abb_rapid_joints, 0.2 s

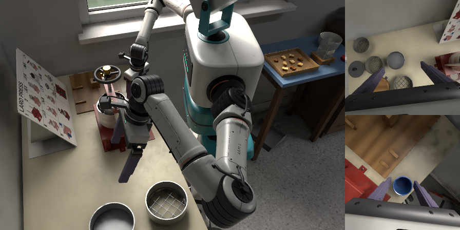R joints 90 64 -124 127 -121 66 112, 344 -295 22, 11 -9 -99, -65 -76 0, 80. L joints 117 77 -89 136 -85 98 71, 369 309 312, 34 7 -94, 21 -98 0, 128. Torso joints 375. Base. Camera 284 798 997, -8 -69 -72, -100 8 4
T_ROB_R: MoveAbsJ [89.7,63.7,-123.9,126.8,-120.5,66.1,112.4], vmax, fine, tool0;
T_ROB_R: g_MoveTo 79.6;
T_ROB_L: MoveAbsJ [117.4,76.5,-89.5,135.6,-85.0,97.8,70.5], vmax, fine, tool0;
T_ROB_L: g_MoveTo 128.0;
Set_torso [375.5];
Set_base [0.0,0.0,0.0];

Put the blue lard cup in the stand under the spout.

T_ROB_R: g_MoveTo 49.6;
